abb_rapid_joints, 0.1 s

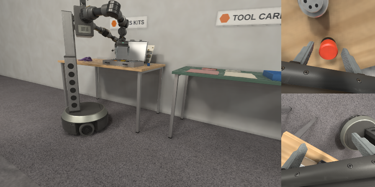R joints 94 65 -111 126 -75 -9 60, 378 -402 951, 0 0 -100, -100 0 0, 110. L joints 78 44 -120 38 -57 23 98, 551 601 836, 0 1 -100, -7 100 1, 68. Torso joints 811. Base. Camera -16 -1916 1007, 36 89 -28, 93 -36 4
T_ROB_R: MoveAbsJ [94.0,65.0,-110.9,126.2,-74.8,-8.7,59.8], vmax, fine, tool0;
T_ROB_R: g_MoveTo 110.0;
T_ROB_L: MoveAbsJ [77.6,44.1,-119.9,38.3,-56.8,22.6,97.7], vmax, fine, tool0;
T_ROB_L: g_MoveTo 68.0;
Set_torso [811.4];
Set_base [0.0,0.0,0.0];

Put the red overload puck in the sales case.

T_ROB_L: MoveAbsJ [77.5,44.6,-119.4,39.1,-56.4,21.8,97.9], vmax, fine, tool0;
T_ROB_L: g_MoveTo 32.0;
